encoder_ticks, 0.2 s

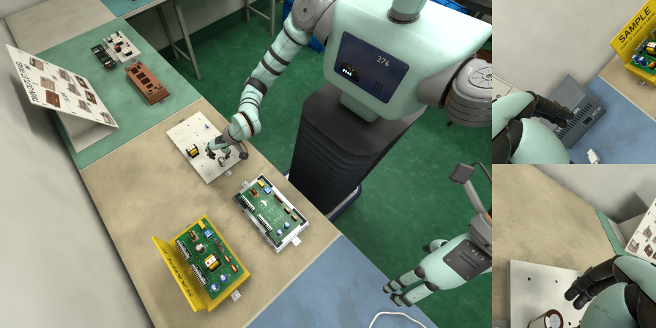R joints 34 21 -29 107 54 -148 134, 491 -190 71, 3 -3 -100, 71 -70 4, 32, tips 12 17 105, 17 62 105, 3 62 105. L joints 82 105 -57 121 113 -81 66, 442 347 346, 0 0 -100, -100 0 0, 81, tips 13 10 103, 18 -89 104, 3 -90 105. Torso joints 273. Base. Camera 645 225 767, -26 -41 -87, -78 62 -7
2438,2285,1717,3268,2658,360,3576,32,12,17,105,17,62,105,3,62,105,2979,3238,1403,3427,3330,1125,2801,81,13,10,103,18,-89,104,3,-90,105,273,0,0,2048

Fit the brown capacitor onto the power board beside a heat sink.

2437,2288,1713,3266,2652,369,3578,32,13,17,104,17,62,105,3,62,105,2979,3238,1403,3427,3330,1125,2801,81,13,10,103,18,-89,104,3,-90,105,273,0,0,2048
